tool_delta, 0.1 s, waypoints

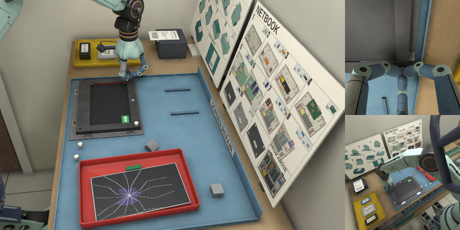R -111 626 947, 0 100 1, 34 -1 94, 6, tips 0 -11 132, 9 5 132, -9 5 132. Base. Camera 662, 4 64 77, 100 -6 0

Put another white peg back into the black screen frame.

R500500502501499501494t500505497i494496495m506496496 B500500500
